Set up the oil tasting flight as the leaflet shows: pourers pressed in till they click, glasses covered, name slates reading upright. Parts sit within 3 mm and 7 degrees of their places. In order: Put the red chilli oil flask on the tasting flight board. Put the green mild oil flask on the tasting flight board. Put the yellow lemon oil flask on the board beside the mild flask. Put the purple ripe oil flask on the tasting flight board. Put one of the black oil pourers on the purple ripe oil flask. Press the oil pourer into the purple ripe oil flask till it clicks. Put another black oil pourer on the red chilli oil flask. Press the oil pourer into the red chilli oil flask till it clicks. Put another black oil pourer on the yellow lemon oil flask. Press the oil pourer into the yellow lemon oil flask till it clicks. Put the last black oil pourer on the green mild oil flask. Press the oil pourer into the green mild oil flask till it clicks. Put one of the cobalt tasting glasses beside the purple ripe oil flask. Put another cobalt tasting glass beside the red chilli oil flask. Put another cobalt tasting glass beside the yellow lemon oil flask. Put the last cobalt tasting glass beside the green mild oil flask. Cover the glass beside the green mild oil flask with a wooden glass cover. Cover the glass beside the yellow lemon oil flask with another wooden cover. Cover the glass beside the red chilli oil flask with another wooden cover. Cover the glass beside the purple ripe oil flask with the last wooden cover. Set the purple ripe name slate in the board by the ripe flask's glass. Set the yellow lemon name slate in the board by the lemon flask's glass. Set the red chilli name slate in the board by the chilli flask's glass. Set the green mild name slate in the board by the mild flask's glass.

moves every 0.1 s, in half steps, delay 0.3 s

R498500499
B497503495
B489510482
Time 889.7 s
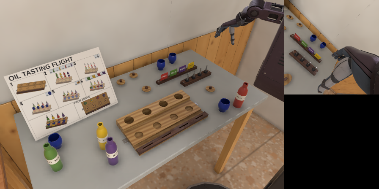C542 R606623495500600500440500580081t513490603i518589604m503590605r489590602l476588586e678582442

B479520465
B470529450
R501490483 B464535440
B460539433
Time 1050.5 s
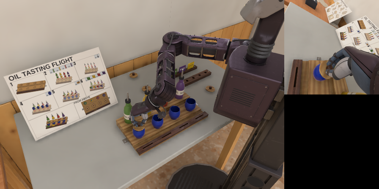C542 R497667392500600500400500509008t512528604i520548605m505549605r491536547l482535542e535609456

R501500502
hold
Rt502509497
hold
hold
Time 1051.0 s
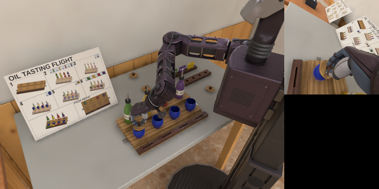C542 R497667392500600500400500509007t511528604i520548605m505549605r491536547l482535542e535609456

R501508497
R501514497
R502516499
R502512499e502516504
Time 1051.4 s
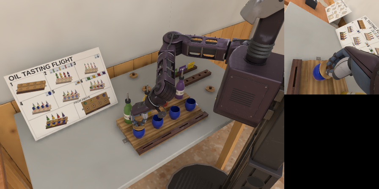C542 R497667393500600500400500509007t512529604i520548605m505549605r491536547l482535542e535609456

Re502514504
hold
hold
Rt502506498i499496499m500498499
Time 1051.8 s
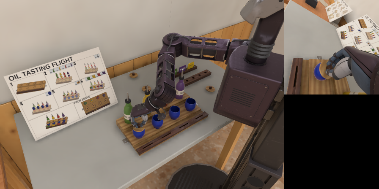C542 R498670393500600500400500509007t512529604i520548605m505549605r491536547l482535542e535612456

Rt501502500i500499500m500499500
Rt500499500i500501500m500501500
R499500498t500497500i500503500m500503500
R499492498t500495500i500505500m500505500
R501478497t500492500i500508500m500508500r500500501l501498502e499482498
R502460499t500495500r500498505l500499504e499462503
R501442502r500499504
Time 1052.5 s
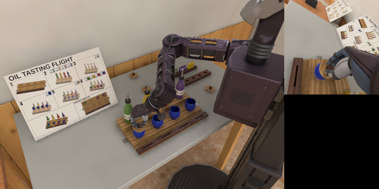C542 R497670393500600500400500509011t512527604i520550605m505550605r491536547l482535542e535612456

R505420509t501500500m501501500l500500505e507430512
R508400519r500500502e516398518
R512394532l501499503e533370524
R516398548r500500502l500500501e551366532
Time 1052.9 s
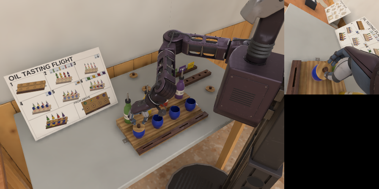C542 R497663393500600500400500509024t512521604i520557605m505558605r491535551l482533546e535607457

R519410567r500500502l500500501e571370540
R522424581e581402555
R522442594e583446572
R521460604r500499501l501500500e579482583
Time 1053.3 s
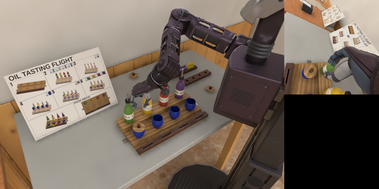C542 R499643399499600500400499509025t513521604i520558605m506558605r491535553l482533549e541583461

R516478612e579504585
R511492612e578518579
R507504612e575532574
R502512612e569544568
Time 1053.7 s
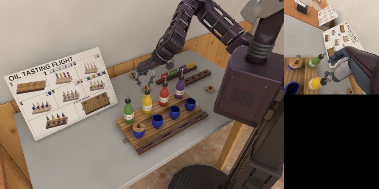C542 R504630418499600500400499509024t513521604i520558605m506558605r491534555l482533550e558570475

R498522612
R492530610
R489536608
R484540603
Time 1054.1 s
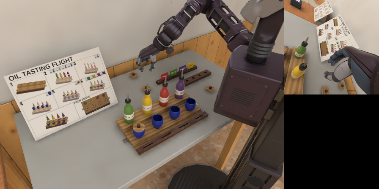C542 R506630441500600500400500509024t513521604i520558605m506558605r491534555l482533550e573576490

R481544601
R478550600
R474554597e507534510
R471558592
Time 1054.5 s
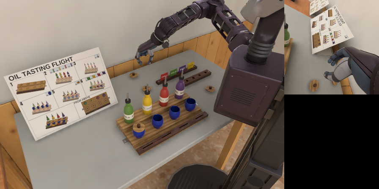C542 R504637464500600500400500509024t513521604i520558605m506558605r491534555l482533550e584585498

R467562587
R465568584
R466572577
R467578571
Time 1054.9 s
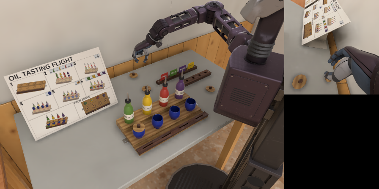C542 R499648484500600500400500509024t513521604i520558605m506558605r491534555l482533550e586593501

R470582559
R475582543
R485570524e468544487
R493552508
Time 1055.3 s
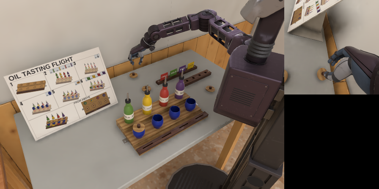C542 R492663501500600500400500509024t513521604i520558605m506558605r491534555l482533550e580603500

R496526497
hold
hold
hold
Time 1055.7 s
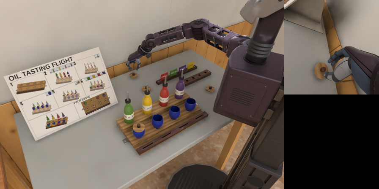C542 R489678508500600500400500509024t513521604i520558605m506558605r491534555l482533550e574612498

R501498497
R501502497
R500514496
R497526495
R498530496
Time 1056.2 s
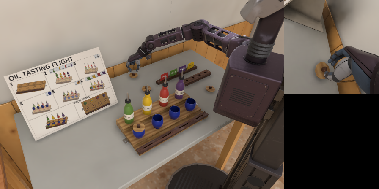C542 R489679508500600500400500509024t513521604i520558605m506558605r491534555l482533550e574613497

R501526497
R501514497
hold
hold
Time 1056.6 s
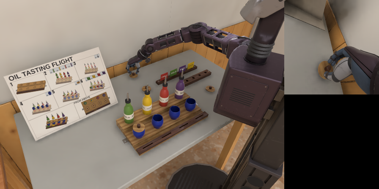C542 R488685508500600500400500509024t513521604i520558605m506558605r491534555l482533550e573616497

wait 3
Rt500500501
R503498496
hold
Rt500499500
hold
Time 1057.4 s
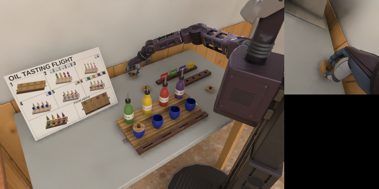C542 R488686508500600500400500509024t513521604i520558605m506558605r491534555l482533550e573617496

hold
Rt500506500i500491500m500495500
Rt500506500
Ri500495500m500495500
Rt500506500i500497500m500495500
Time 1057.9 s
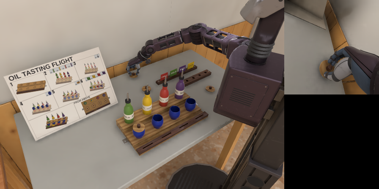C542 R488686507500600500400500509025t513521605i520558605m506558605r491534555l482533550e573617496

Rt500502500i500499500m499500500
Rt501507498i499496499m499498499r500500499
Rt501512495i499494497m499495497r500500497l500500498
Rt501513495i499493497
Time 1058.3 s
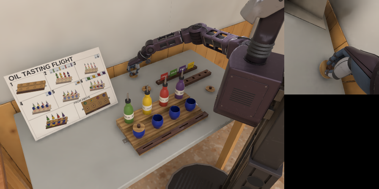C542 R488685507500600500400500509012t513527605i520550605m506552605r491534555l482533550e573617496

R501494497t501508497i499495498m500496498l501500498
R501486497r500500498l501500498
R501484497t500507498m501495499r500500498
Rr500500498l500500498
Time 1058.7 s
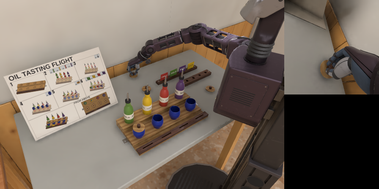C542 R488686507500600500400500509006t513530603i520548604m504551604r492534553l482533548e573617496

hold
Rt501509497i499496499r500500498l500500498
hold
R500494496
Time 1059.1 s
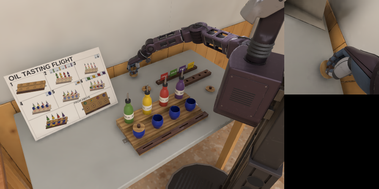C542 R489684507500600500400500509007t513529604i520548604m505551605r492533551l482533546e573616497

R502474495r500501498l500501499
R505448493500498500500
R514422484500496500500e524446515
R524406472500496500500
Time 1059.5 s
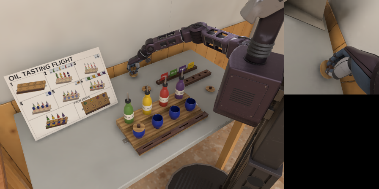C542 R488683507500600500400500509007t513530604i520548605m506551605r492533549l482533544e573616497

R534400457500496500500m499495497r500501499l500501499
R542406446499494498500t501511496i499495498m499494497
R546412437499494498500t501512496i499494498
R548416432499494498500t501513495m500494497r499501500
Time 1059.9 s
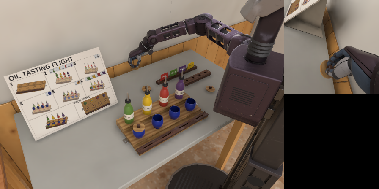C542 R492667504499600500400499507007t513530604i520548605m506551605r492534548l482534544e578606499

R549422425499494498500
R549428420499492498500m500493497e537460501
R547434414500492500500e530460498
R547440410499492498500
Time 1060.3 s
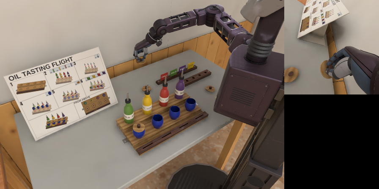C542 R501650491500600500400500503006t513530604i520548605m505551604r491535547l482535543e588596502

R544446403499492498500
R540450400499492498500
R535458396499492498500
R533466390499492498500
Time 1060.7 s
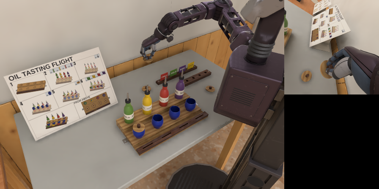C542 R510637474500600500400500498006t513531603i520548605m505551604r491536547l482535543e595588502

R526474387499492498500e463456477
R522484387500492500500e452454469
R516498385500492500500
R514510384499492498500
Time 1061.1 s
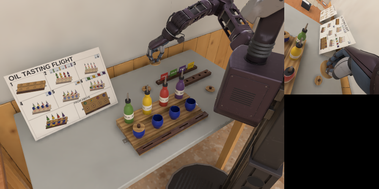C542 R517629454500600500400500493006t513531603i520548605m505551604r491536547l482535543e593582500

R507524388499492498500t500511496
R502540393500492500500
R497560404498494501500
R496576414498494501500
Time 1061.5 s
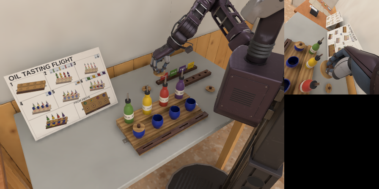C542 R520629431500600501401500488006t513531603i520548605m505551604r491536547l482535543e580574492

R494590433498494501500e413552451
R495598448500494500500
R498600465500494500500
R498596479
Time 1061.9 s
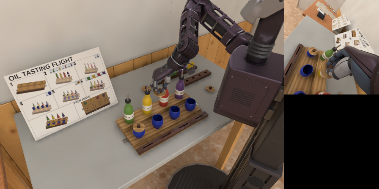C542 R520642412500600500401500483006t513530603i520548605m505551604r491536547l482535543e560576481

R499578489498498501500
R500556496500498500500e487548493
R501530497t500509497i499495498m500494497e494522497
R501510497t500506498i499497499m500495498e498506501
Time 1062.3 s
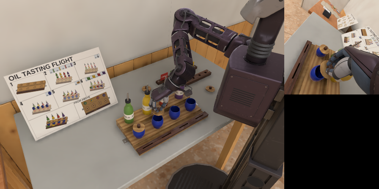C542 R519662406500600500402500480006t513530603i520548605m505551604r491536547l482535543e547591475

Re500502500
Rt500507498
Rt500508498i500496499
hold
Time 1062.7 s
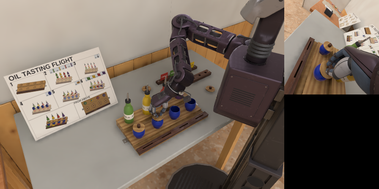C542 R519667406500600500402500479007t513530604i520548605m505551604r491536547l482535543e545598474

R502500499498500501500
R500502500496500502500
R501504502493500504500
R500508500t500509498m500494498
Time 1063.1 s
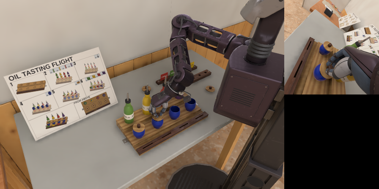C542 R519667406500600500402500479007t513529604i520547605m505551604r491536547l482535543e545598474

R500512500
R499512498
R501510497
R501506497
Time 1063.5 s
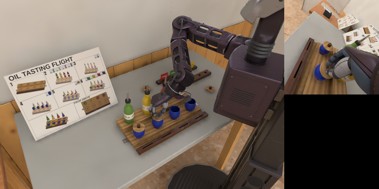C542 R519669406499600497402498479007t512530604i520547605m505551605r491536547l482535543e547600476

Rt500507498
hold
Rt500506498
Ri499497500m500495498
